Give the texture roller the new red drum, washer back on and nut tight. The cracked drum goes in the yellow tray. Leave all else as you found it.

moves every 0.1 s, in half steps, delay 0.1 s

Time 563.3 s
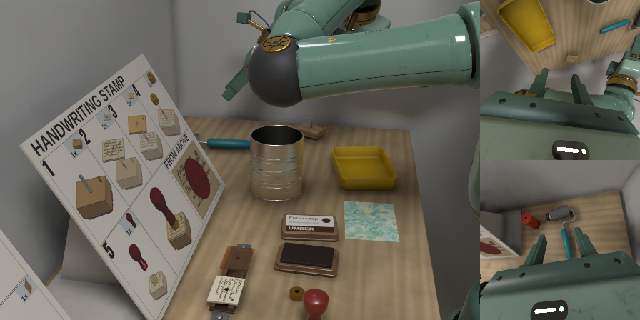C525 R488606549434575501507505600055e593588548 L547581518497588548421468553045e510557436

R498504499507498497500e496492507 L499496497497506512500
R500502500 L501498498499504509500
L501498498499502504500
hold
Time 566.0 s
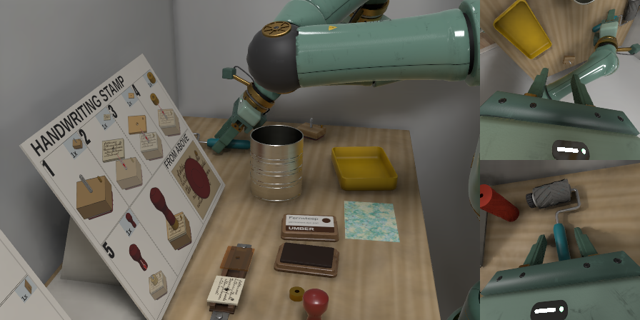C525 R482635549436577504505500600055e589584546 L547581518490588546428461558045e510554439

hold
R500498500500500500460
R500498500500500500460
R501498498500500500460
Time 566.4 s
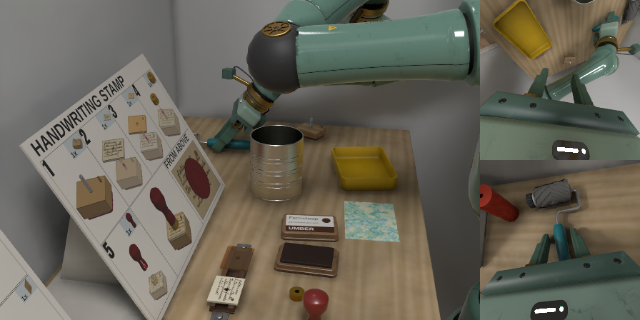C525 R482635549436577504505500600040e589584546 L547581518490588546428461558045e510554439

hold
R500496500
R503478499
R506456499
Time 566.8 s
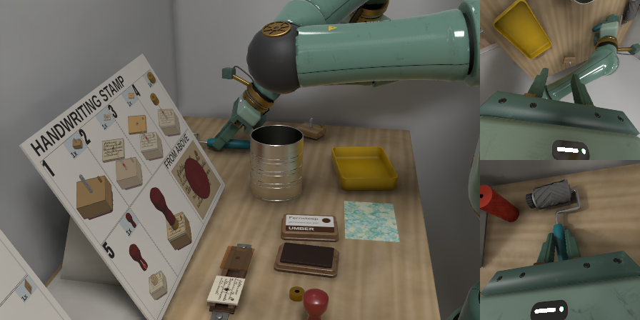C525 R482635549436577504505500600021e589584546 L547581518490588546428461558045e510554439

R510440499
R514432500
R517436499
R517446499
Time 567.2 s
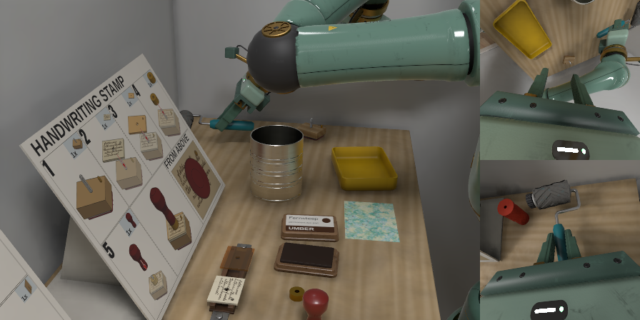C525 R484622549436577503505500600021e591585549 L547581518490588546428461558045e510554439

R513460499
R510472499
hold
hold
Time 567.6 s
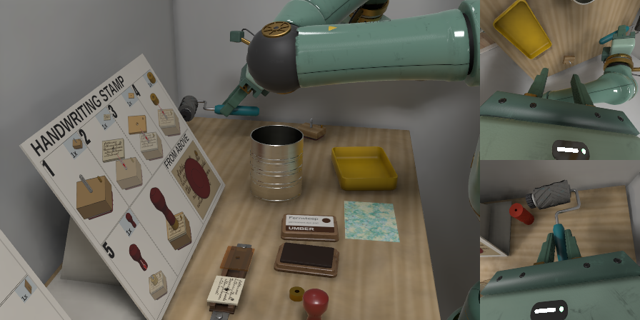C525 R487615549436577503505500600021e593586551 L547581518490588546428461558045e510554439

hold
hold
R507494490489504502500 L501498498496510502500
R513494480479508506500 L504498498494520506500
R524494475473510508500 L504500498491528506500
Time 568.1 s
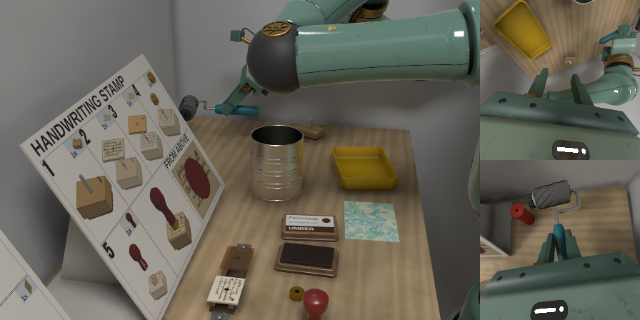C525 R487614548436577502506503600021e593587551 L547581518490589545430462560045e510554439

R530492472467512510500 L504500498489534505500e501512506
R535494473466512508500 L504500498489536505500
R538494475466512508500 L504502498491534506500
R544492477465512510500 L503500499490534508500
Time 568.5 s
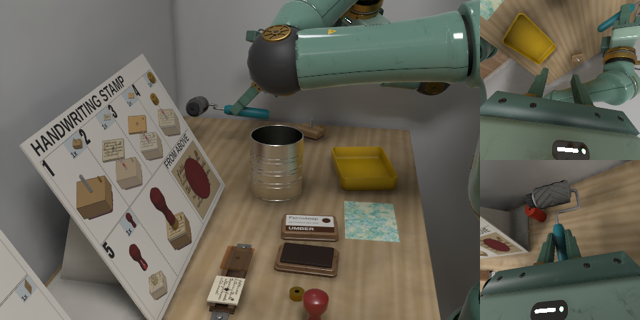C525 R493613542431572491514526596021e600596551 L547581517497591541448464577045e510555440

R550492478466512511500e555550486 L506500499488536507500
R554492480466510511500e560550482 L504500501488536507500
R558494481465510513500e564548483 L504502501489534505500
R562494483465510513500e572546483 L505502503491534506500
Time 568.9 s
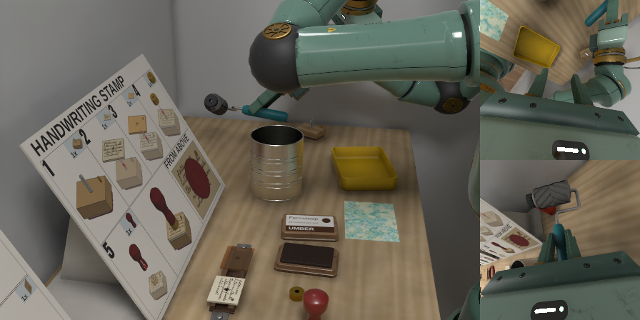C525 R503612538424562480519550584021e611606549 L548581518502594533472468591045e511555442

R565494485465510513500e575542480 L506502506490534508500
R570492489465510513500e581540479 L504502508488534507500
R574492489465510513500e585536477 L508502510488536507500
R579494490465510513500e591532474 L509504516490536508500
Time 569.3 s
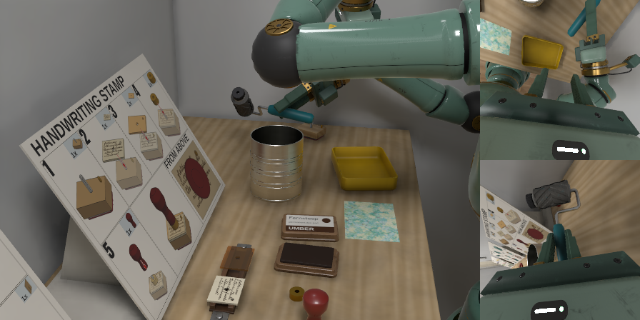C525 R517610534417548472519572567021e627615544 L549582519505597525498475597045e512554447

R582492492467510514500e598526471 L510504521490534508500
R587492495467510514500e604518470 L512506525489534505500
R589492496467508514500e608510471 L513506530489534505500
R590494498466506516500e613500471 L513508538490534508500
